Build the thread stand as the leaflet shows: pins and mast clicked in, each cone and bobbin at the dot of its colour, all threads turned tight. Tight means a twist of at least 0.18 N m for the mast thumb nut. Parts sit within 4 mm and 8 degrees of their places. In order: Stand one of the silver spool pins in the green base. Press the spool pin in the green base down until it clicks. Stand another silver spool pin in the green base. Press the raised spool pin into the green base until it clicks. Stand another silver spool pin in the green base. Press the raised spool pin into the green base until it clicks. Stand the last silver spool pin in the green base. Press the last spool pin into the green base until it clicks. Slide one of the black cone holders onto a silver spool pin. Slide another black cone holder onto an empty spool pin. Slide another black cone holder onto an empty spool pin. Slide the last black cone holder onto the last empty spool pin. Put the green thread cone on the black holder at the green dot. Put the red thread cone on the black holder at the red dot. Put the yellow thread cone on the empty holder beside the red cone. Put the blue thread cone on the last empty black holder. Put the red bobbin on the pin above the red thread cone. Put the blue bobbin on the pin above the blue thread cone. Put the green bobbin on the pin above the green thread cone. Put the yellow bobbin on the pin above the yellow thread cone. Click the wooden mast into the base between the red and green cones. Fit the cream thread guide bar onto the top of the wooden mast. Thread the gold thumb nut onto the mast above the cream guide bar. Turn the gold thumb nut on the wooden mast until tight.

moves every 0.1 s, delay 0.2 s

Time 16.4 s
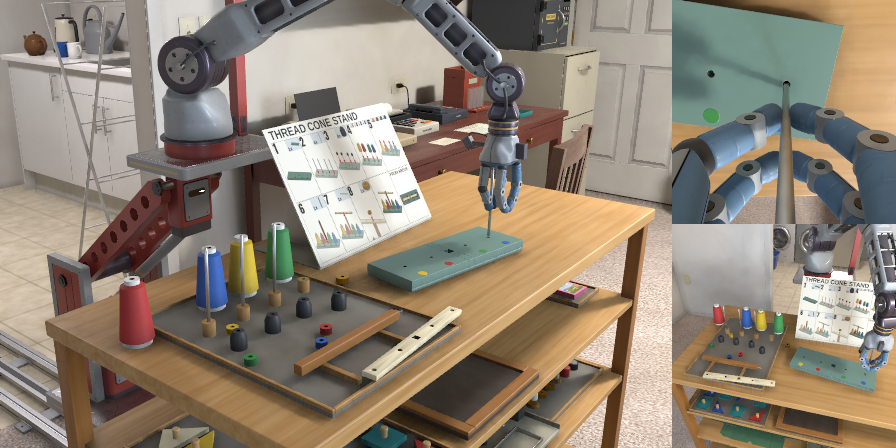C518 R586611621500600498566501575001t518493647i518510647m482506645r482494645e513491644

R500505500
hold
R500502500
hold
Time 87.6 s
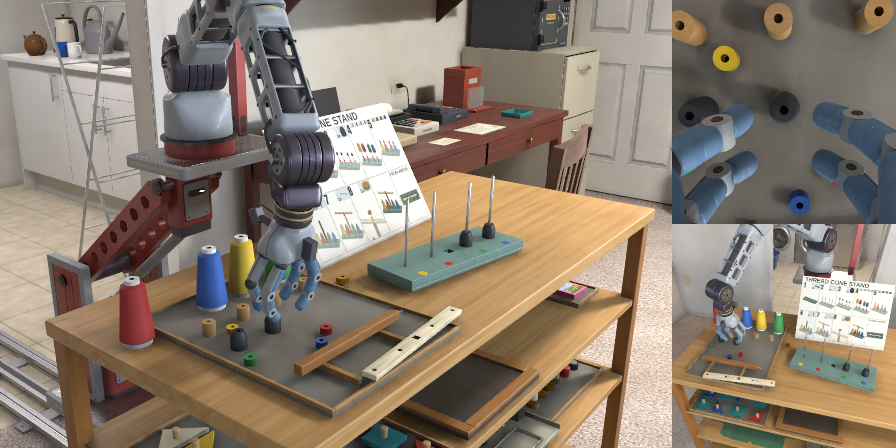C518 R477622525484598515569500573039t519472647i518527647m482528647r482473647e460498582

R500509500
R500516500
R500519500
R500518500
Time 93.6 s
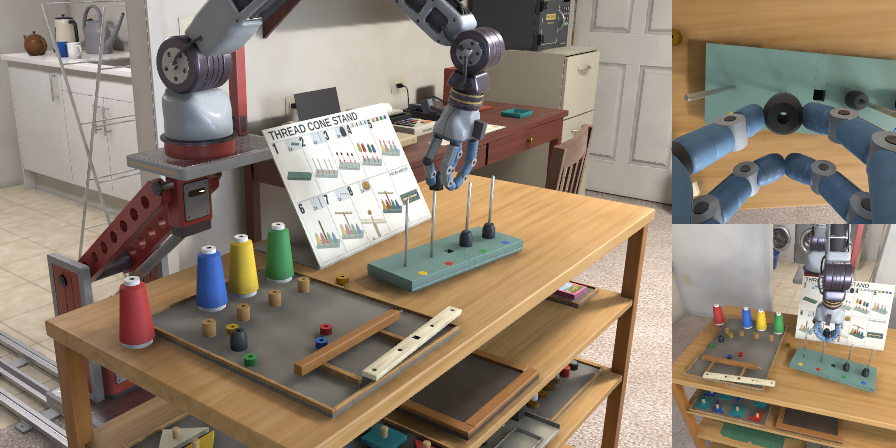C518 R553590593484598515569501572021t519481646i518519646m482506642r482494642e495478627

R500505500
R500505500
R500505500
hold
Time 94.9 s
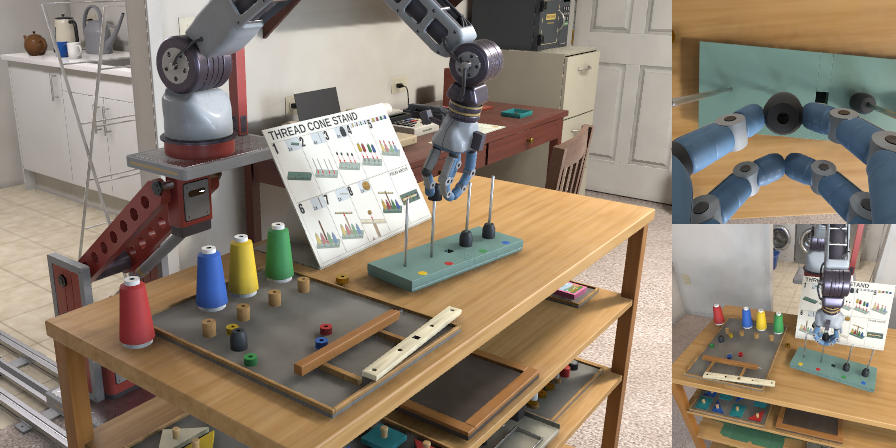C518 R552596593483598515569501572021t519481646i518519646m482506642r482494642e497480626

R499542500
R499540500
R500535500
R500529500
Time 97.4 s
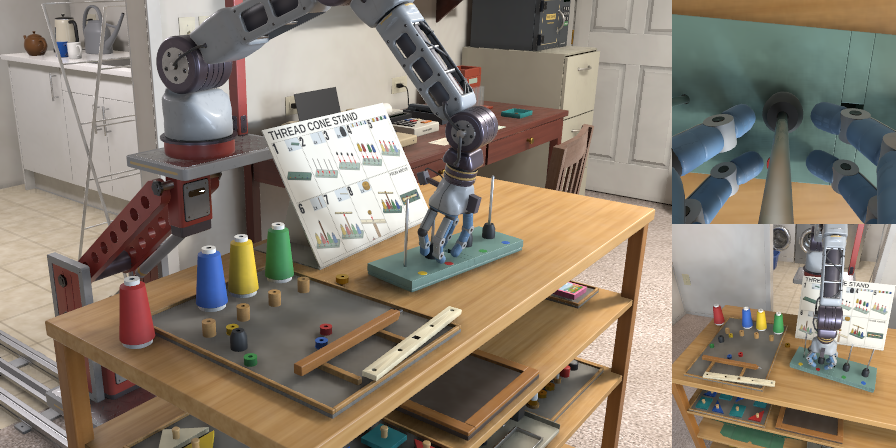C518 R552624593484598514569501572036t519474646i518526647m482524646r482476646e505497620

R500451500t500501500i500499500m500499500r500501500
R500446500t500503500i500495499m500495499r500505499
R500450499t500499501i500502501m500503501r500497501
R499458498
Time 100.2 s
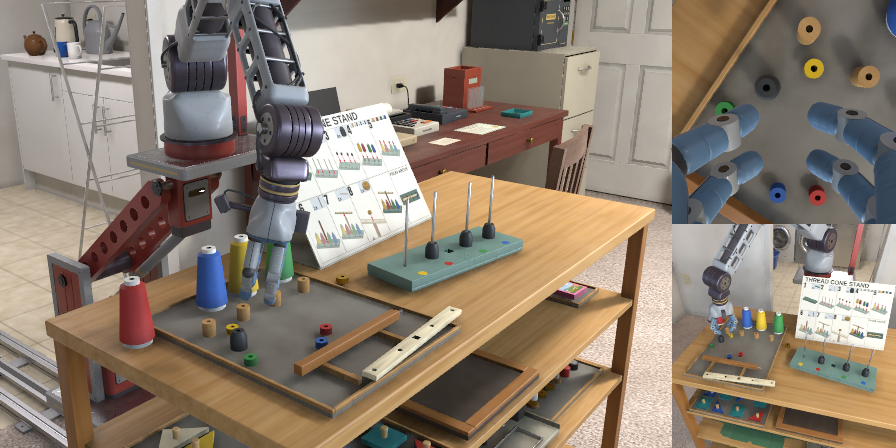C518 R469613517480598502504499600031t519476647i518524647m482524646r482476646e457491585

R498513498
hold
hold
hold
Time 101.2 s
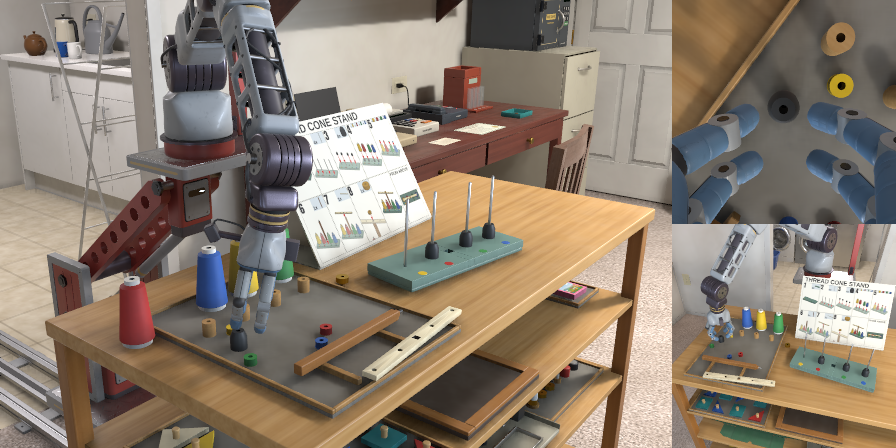C518 R467622514480598501502499600031t519476647i518524647m482524646r482476646e456498581

R500518499
R500513500
R500507501
hold
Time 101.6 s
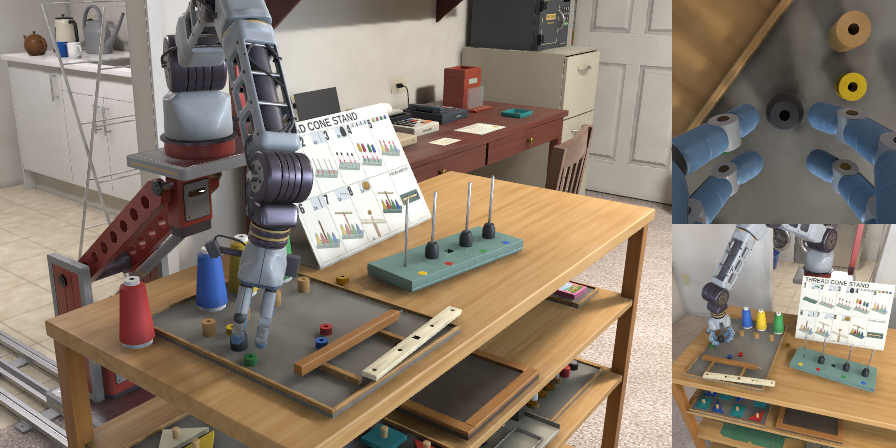C518 R467629514480598501502499600031t519476647i518524647m482524646r482476646e457503579

R500500500
Rt500504500i500497500m500497500r500503500
Rt500505500i500495500m500495500r500505500
Rt500505500i500495500
Rt500505500i500495500m500495500r500505500
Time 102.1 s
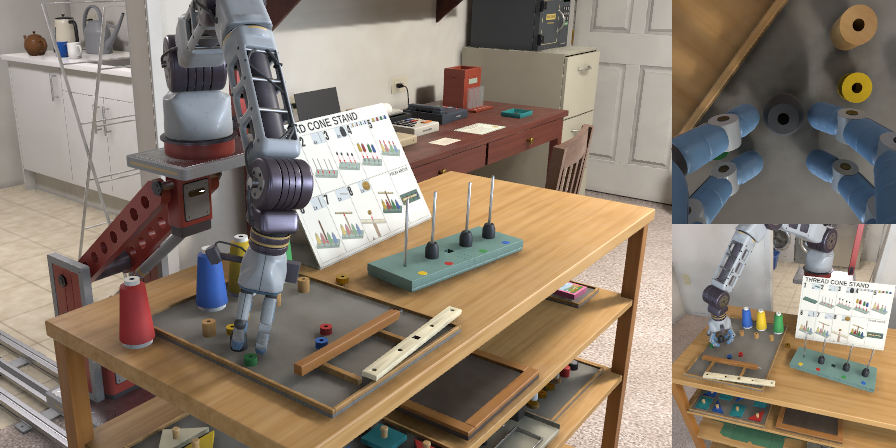C518 R467631514480598501502499600030t519477647i518523647m482523647r482477647e457504579

Rt500503499i500496499m500497499r500503499
Rt500507497i500489496m500492497r500508497
Rt500511495i500483493m500487494r500513494
Rt500512495i500483493m500488495r500512495
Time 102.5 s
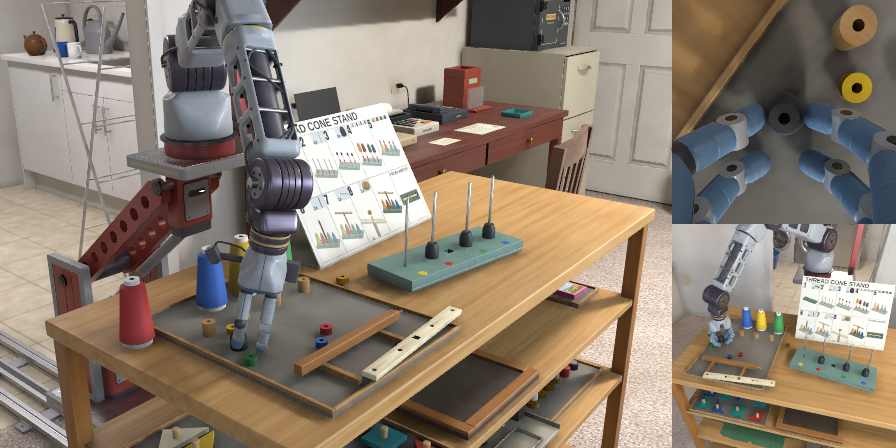C518 R467631514480598501502499600024t519481647i518521647m482517646r482483646e457504579

Rt500513496i500482494m500491497r500509497
Ri500483494m500496499r500504499
hold
Rt500510496i500485495m500499500r500501500
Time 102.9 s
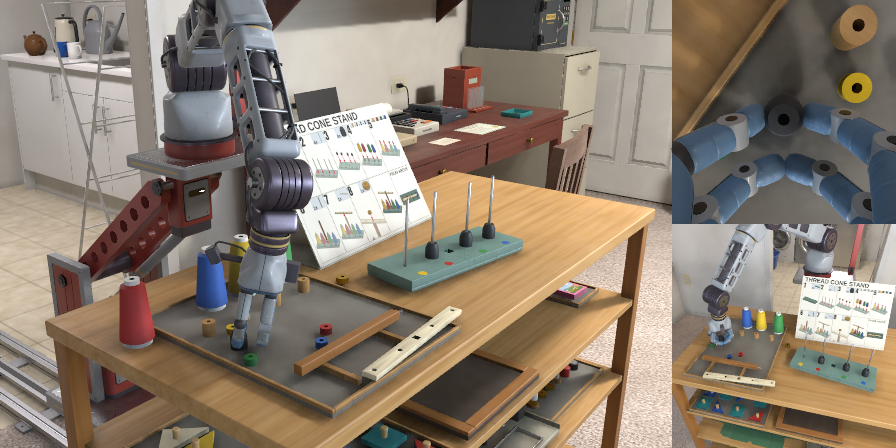C518 R467631514480598501502499600021t519482646i518519646m482507642r482494642e457504579

Rt500507498i500490497m500504502r500496502
R500499500t500505498i500492498m500505502r500495502
R500493500
R501484501
R505470504
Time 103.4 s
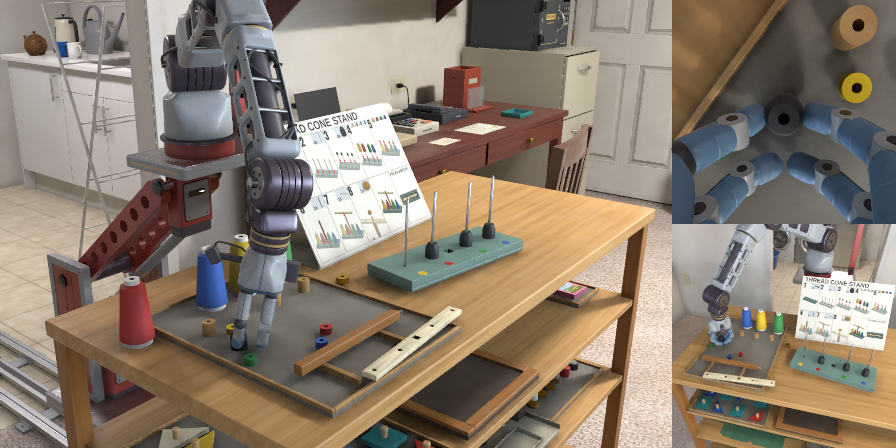C518 R467631514480598501502499600022t519482647i518520647m482510644r482490644e457504579

R511459509500502500500
R520454517500504500500
R527456524500505500500
R533461529500506500500t500507498i500491497m500499500r500501500
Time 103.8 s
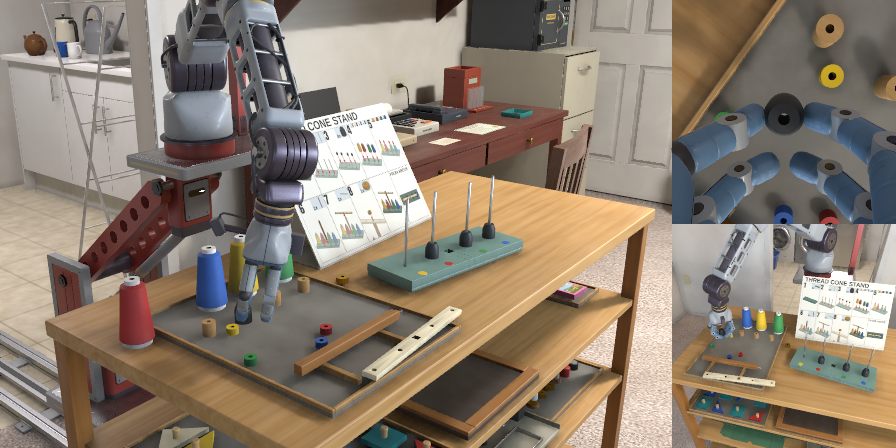C518 R469618517480598501503500600022t519481647i518520647m482511644r482489644e457496582

R536465532501507501500i500490497
R539470534501508501500t500508497i500489496m500498499r500502499
R540473536501508500500t500509497i500487496m500496499r500504499
R541476536500509499500i500486495m500496498r500504498
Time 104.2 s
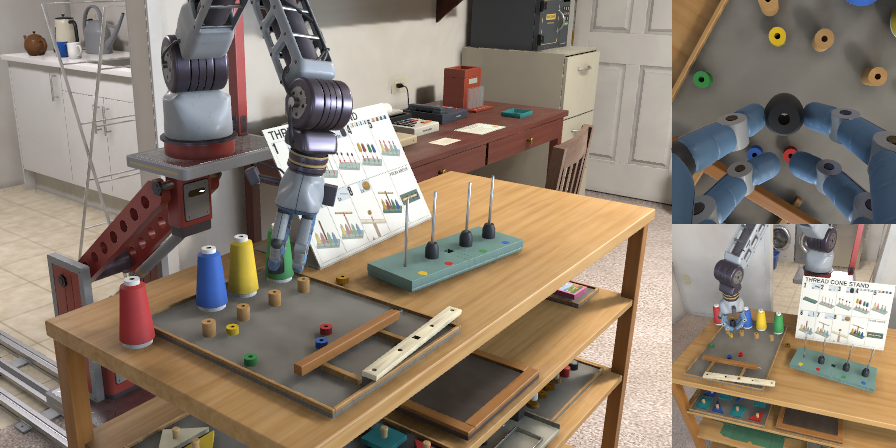C518 R481604526480598502511500599022t519482647i518520647m482511644r482489644e462483592

R542479537500509500500t500508497i500488496m500499499r500501499
R542481538501509500500t500507498i500490497m500502501r500498501
R542482538501508500500t500506498i500492498m500504502r500496502
R542484537501508500500i500491497m500503501r500497501
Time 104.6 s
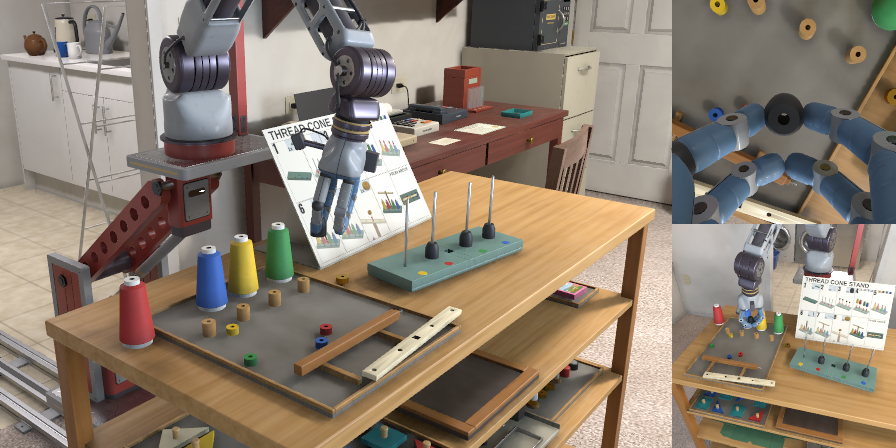C518 R500593543479598505524501597021t519482647i518519646m482508643r482492643e469476602

R544486538501509500500i500492498
R544488538500509500500i500491497
R544490540500509499500
R544493540500509499500
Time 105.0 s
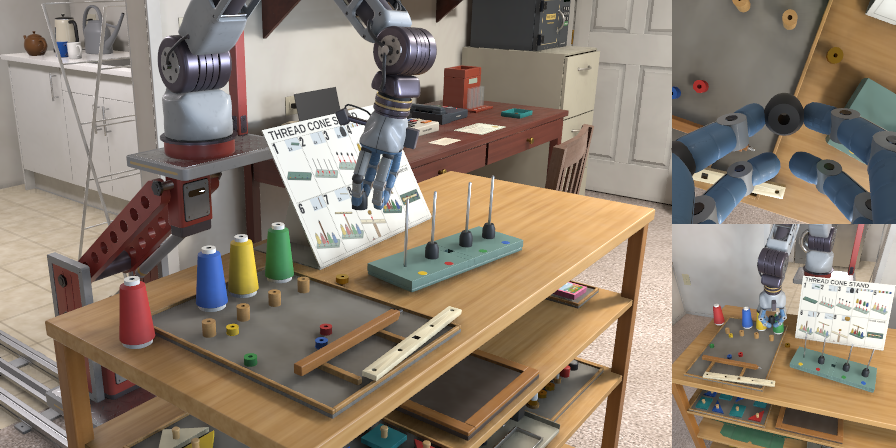C518 R517587558480598508536500593022t519482647i518520647m482511644r482489644e477473611

R543496538501509500500
R539502534501508500500
R532507528501506500500
R520510518500504499500
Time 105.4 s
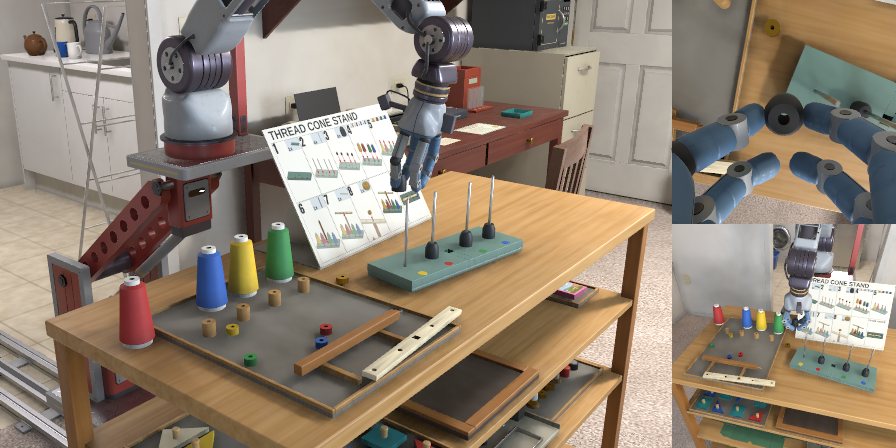C518 R535584573481598510547500588022t519482647i518520647m482511644r482489644e485473619

R510511508
R502508502
R501504501501500500500
hold
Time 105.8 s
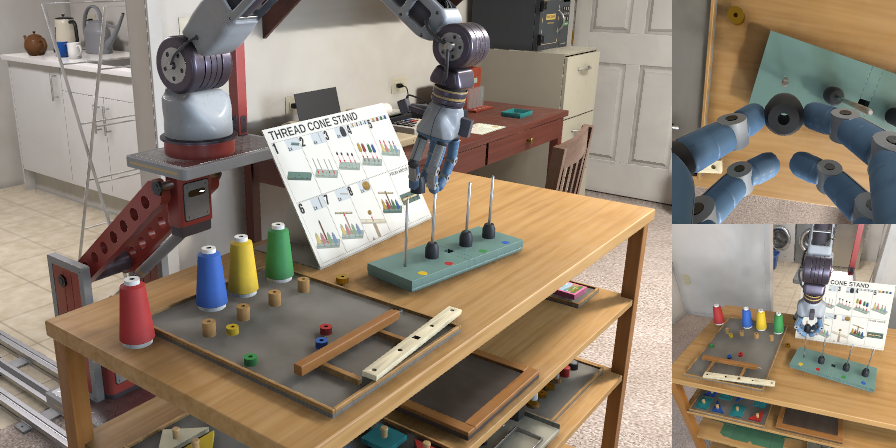C518 R543588579482598510551500586022t519482647i518520647m482511644r482489644e490476622

hold
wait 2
R496501502
R493502503
R491503504499500501500
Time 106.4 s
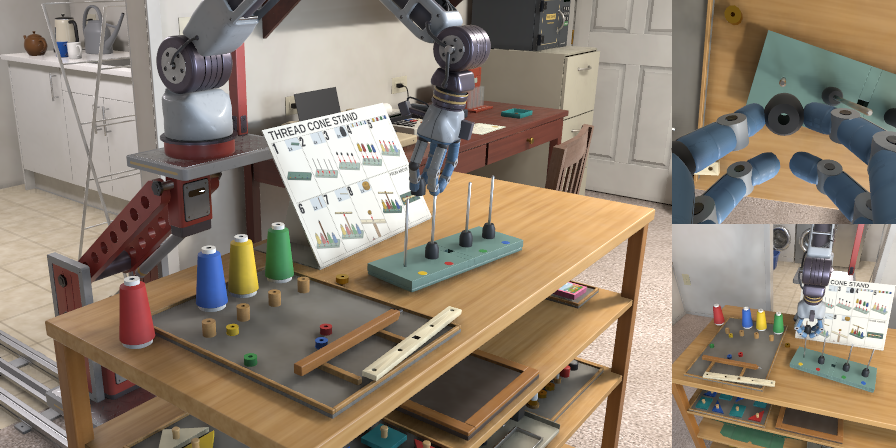C518 R543588579482598511551500586022t519482647i518520647m482511644r482489644e490477621

R492503504
R493503504
R495503502
R498504501
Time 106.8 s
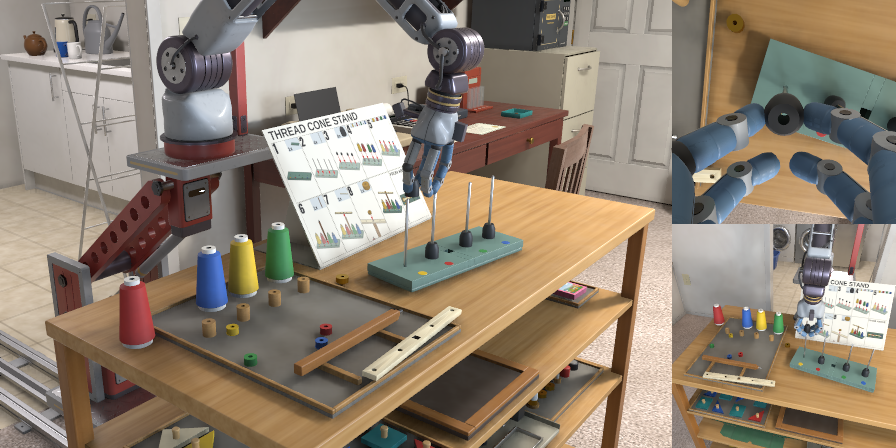C518 R540589581481598510551501586022t519482647i518520647m482511644r482489644e489475622

R499503500
R500504500
R500504500
R500505500
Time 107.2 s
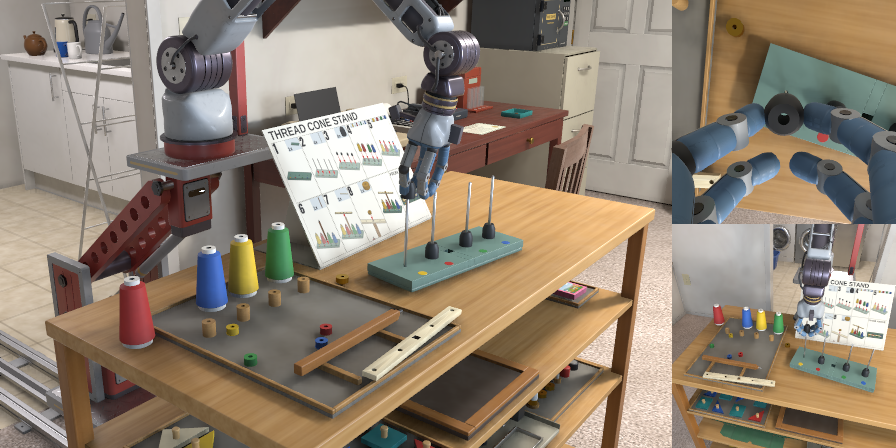C518 R538591581481598510551501586022t519482647i518520647m482511644r482489644e489475622

R500505500
hold
hold
hold
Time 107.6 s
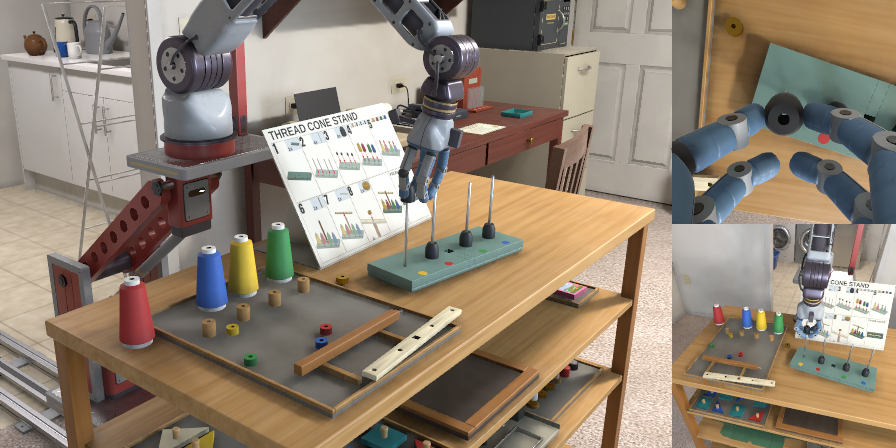C518 R538593581481598510551501586022t519482647i518520647m482511644r482489644e489475622

R500506500
R500513500
R500526500
R499535501
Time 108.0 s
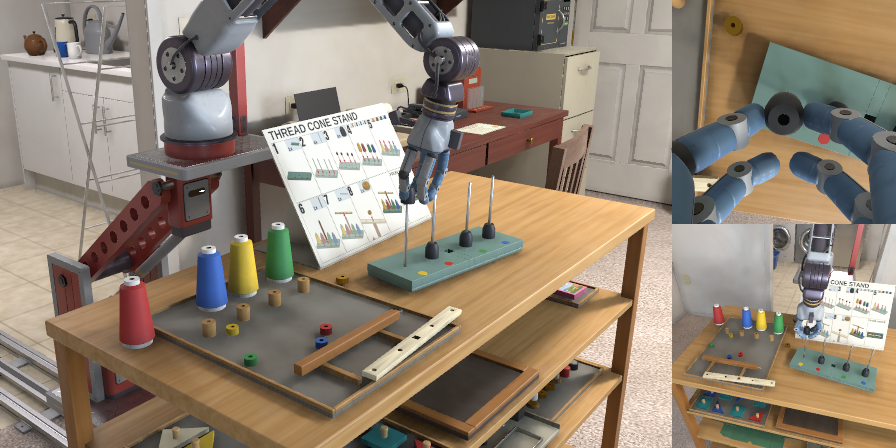C518 R538593581481598510551501586022t519482647i518520647m482511644r482489644e490476621

R499541501
R499542501i501492498
R500540500
R500536500
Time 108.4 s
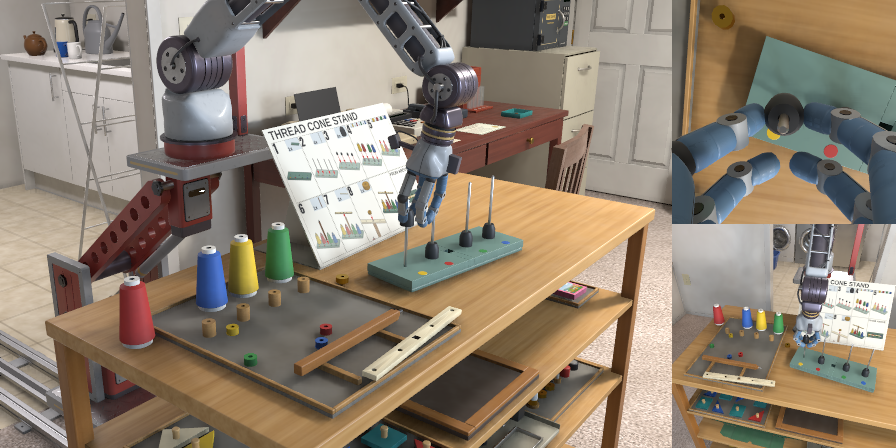C518 R538606582481598510551501586022t519482647i518520647m482511644r482489644e494482619

R500529500
R500523500
R500515500
R500509500
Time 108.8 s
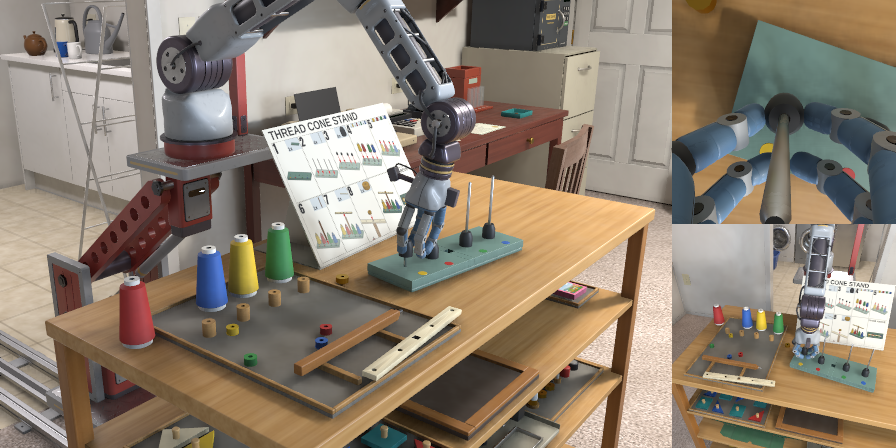C518 R538621582481598511551501586022t519482647i518520647m482511644r482489644e498491615

R500504500
hold
hold
Rt500505498i501493498
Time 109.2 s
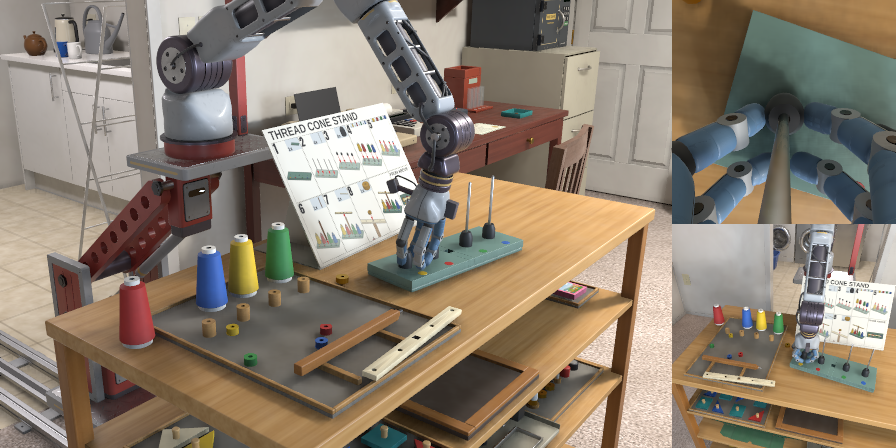C518 R538625582481598510551501586022t519482647i518520647m482511644r482489644e499494614

Rt500502499i500498499
Rt500499500i500501500
Rm500501500r500499500
Rt500499500i500501500m500502500r500498500
Rt500499500i500501500m500502500r500498500
Rt500497500i500503500m500504500r500496500
Rt500494500i500506500m500509501r500491501
Rt500495500i500504500m500510502r500490502
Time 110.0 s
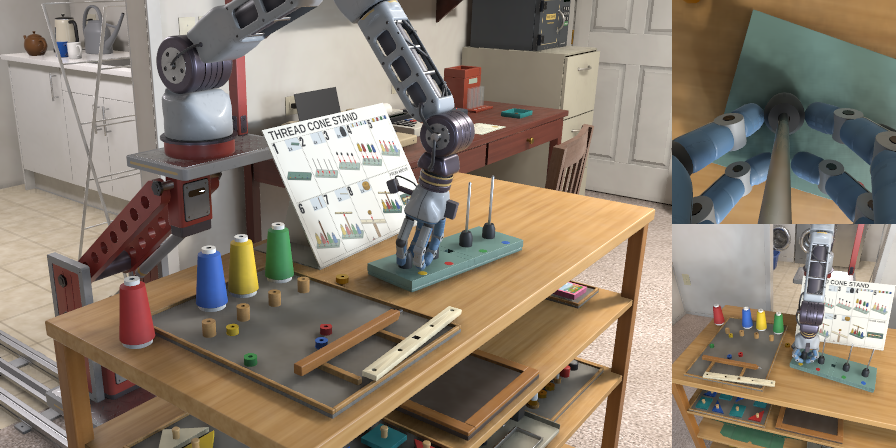C518 R538625582481598510551501586026t519480647i518522647m482513644r482487644e499494614

Ri500501500m500508502r500492502
R500499500m500505502r500495502
R500493500m500503501r500497501
R500485500t500499500i500501500m500503501r500497501
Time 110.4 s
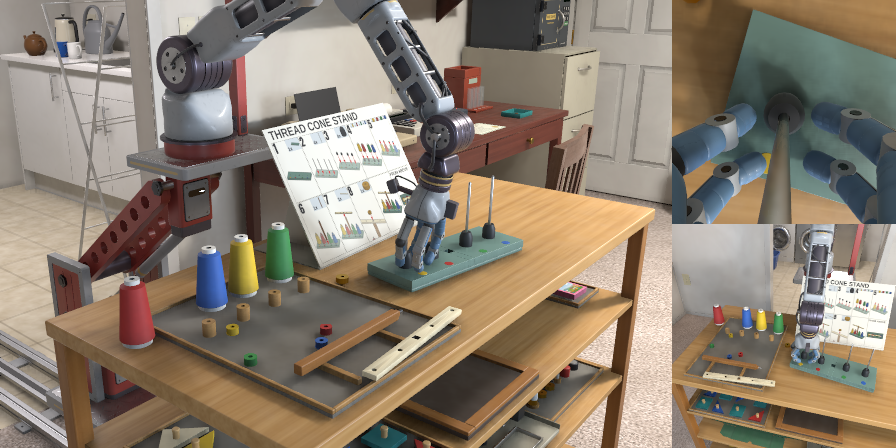C518 R538625582481598510551501586036t519474647i518526647m482522646r482478646e499494614

R500471500t500496500i500504500m500506500r500494500
R498460501t500495500i500505500m500506500r500494500
R490454507500501499500
R480456514499502499500
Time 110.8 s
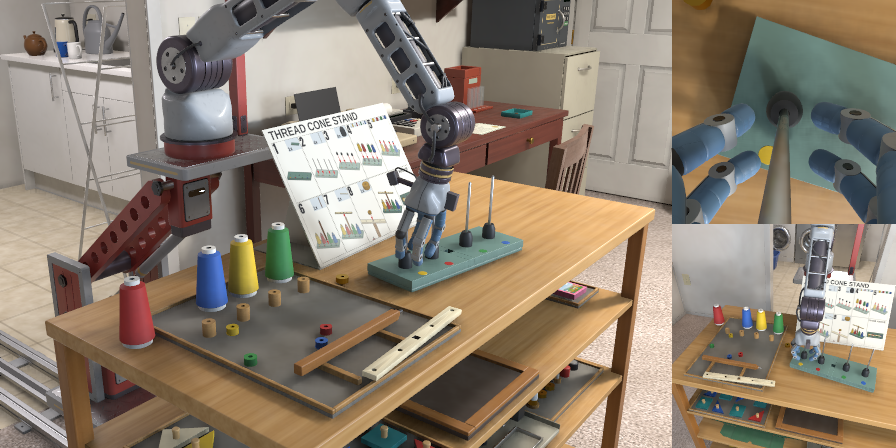C518 R538620582481598510551501586038t519473647i518527647m482526647r482474647e497490616

R468462521499503498500
R459469523498503497500
R451476522498504496500
R447480518498504496500
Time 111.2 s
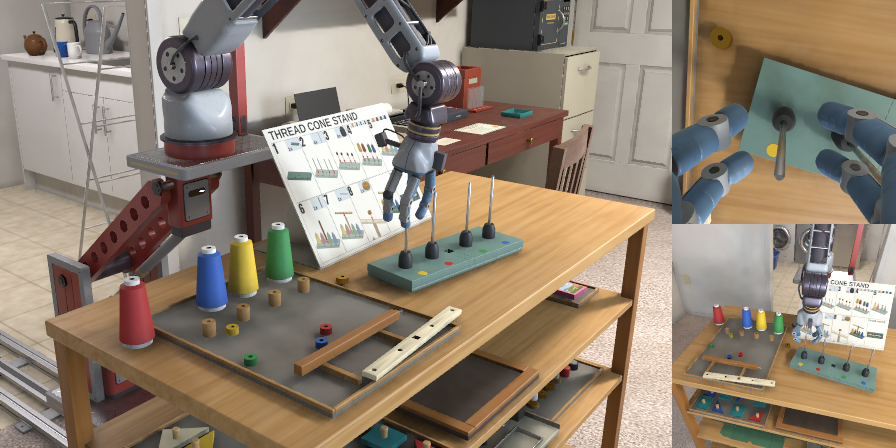C518 R531602587483598509553501585045t519469647i518531647m482531647r482469647e488474622

R444486512498504496500
R442490505498504496500
R442495497497504496500
R442499490497505496500
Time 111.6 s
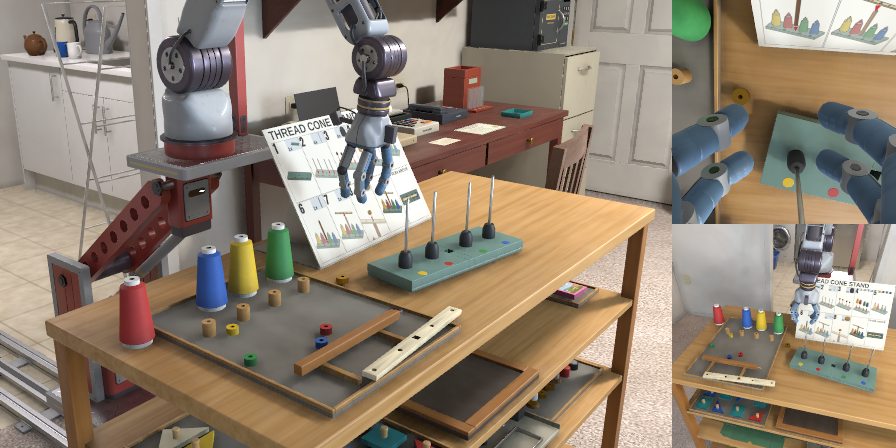C518 R511594594490599506558500582046t519469647i518531647m482531647r482469647e472458630

R444505483497505497500
R448510478498504497500
R458516477498503498500
R468520480498502498500
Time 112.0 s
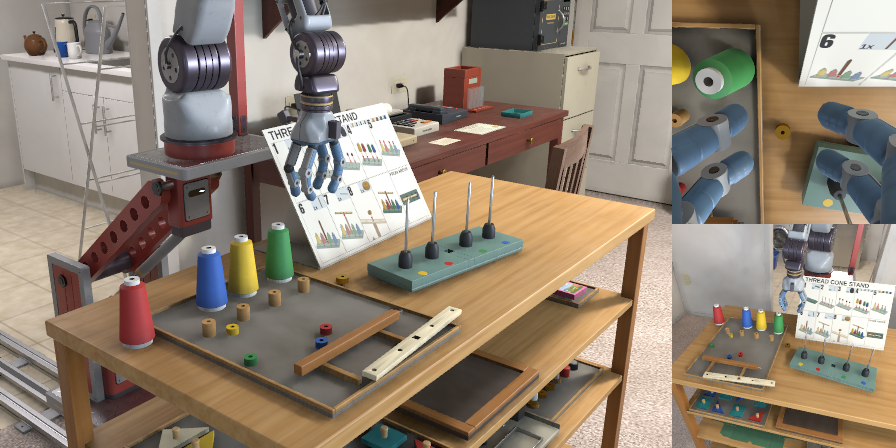C518 R488593592496600503563500578046t519469647i518531647m482531647r482469647e458451630

R482520488
R492516495499501500500
R499509499
hold
